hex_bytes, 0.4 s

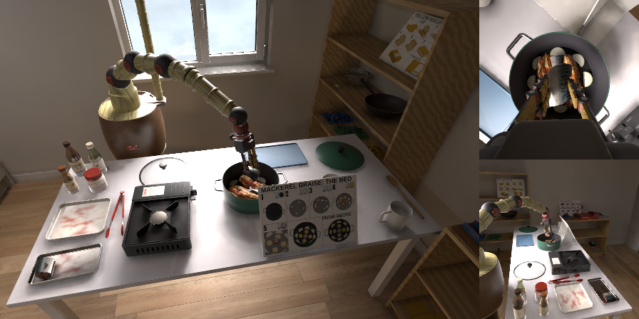R 50 853 963, 22 96 -17, -60 0 -80, 38. Base. Camera 1022, 0 63 77, 100 1 0

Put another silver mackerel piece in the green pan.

7CF803897800800800BA2800800800
